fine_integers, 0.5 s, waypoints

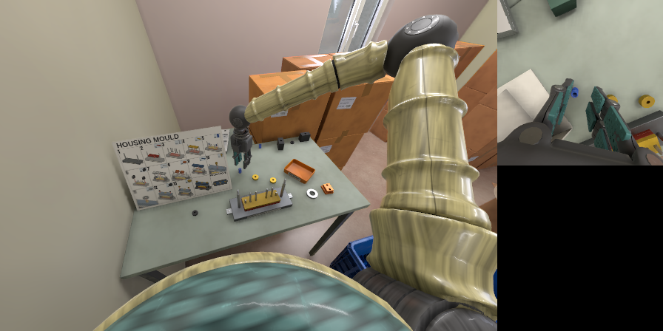R 682 -117 70, -1 0 -100, -67 -74 1, 35. Base. Head -13 46. Camera 129 -19 624, 68 -16 -72, -23 -97 0
68235,-11697,7050,29245,-11336,-163,3460,0,0,0,-2280,8028

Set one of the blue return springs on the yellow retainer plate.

68999,-11318,2664,29296,-11252,-3,3460,-1,1,-1,-2278,8029
